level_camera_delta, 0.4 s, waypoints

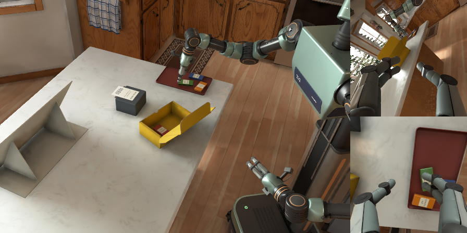R 77 1058 1474, -18 98 4, 22 0 97, 56, tips 0 -37 145, 12 36 146, -12 36 147. L 339 985 828, -36 22 91, 63 77 7, 34, tips 0 26 145, 12 -25 147, -12 -25 146. Base. Camera 2073, 3 67 74, 100 -4 0

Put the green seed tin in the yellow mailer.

R538513558499487491501t500500500i500500500m500501499 L499500500t500500500i500500500m500500500 B500499500
